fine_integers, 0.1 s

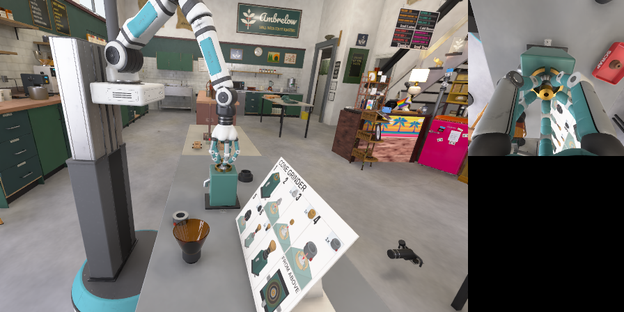R 497 -164 203, 0 0 -100, 73 -69 0, 36, tips 0 -26 146, 25 -8 147, 16 21 146, -15 21 146, -25 -8 147. Base. Camera 497 -1013 521, 5 94 -33, 100 -3 6
49724,-16392,20266,28844,12447,-17,3609,0,-2592,14644,2524,-793,14675,1576,2113,14627,-1517,2094,14620,-2454,-783,14655,0,0,0

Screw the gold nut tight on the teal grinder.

49752,-16336,20259,25307,18618,-30,3677,0,-2580,14625,2514,-779,14678,1598,2138,14620,-1532,2098,14616,-2443,-770,14658,-8,2,0
